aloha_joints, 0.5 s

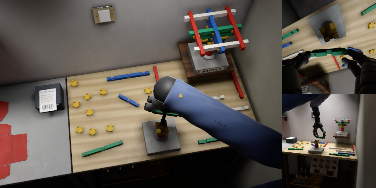R joints 126 42 -122 122 -65 5 77, 712 -206 180, 25 4 -97, -2 100 4, 101, tips 0 -65 177, 15 63 178, -15 52 178. Torso joints 574. Base. Camera 169 -286 1343, 44 15 -88, 30 -95 -1
[2.207, 0.733, -2.122, 2.136, -1.140, 0.094, 1.336, 0.66, 0.000, -0.065, 0.177, 0.015, 0.063, 0.178, -0.015, 0.052, 0.178, 0.574, 0.000, 0.000, 0.000]

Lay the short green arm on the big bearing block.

[2.224, 0.815, -2.114, 2.235, -1.110, 0.121, 1.060, 0.56, 0.000, -0.059, 0.177, 0.015, 0.053, 0.178, -0.015, 0.052, 0.178, 0.574, 0.000, 0.000, 0.000]
